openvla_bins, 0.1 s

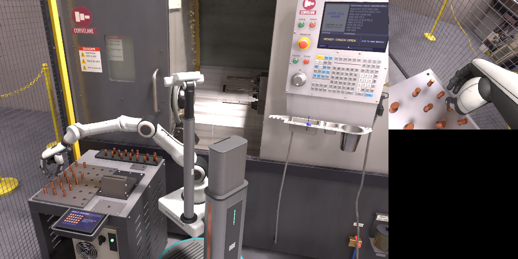R -805 251 1717, -10 91 40, -99 -4 -15, 18, tips 21 47 176, 34 86 178, 9 87 178, -15 58 86, -31 57 78. Base. Camera 1863, 1 -92 -40

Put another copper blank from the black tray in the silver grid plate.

136 121 142 128 128 128 34 128 128 128 128 128 128 128 128 128 128 129 130 128 128 129 128 128 128
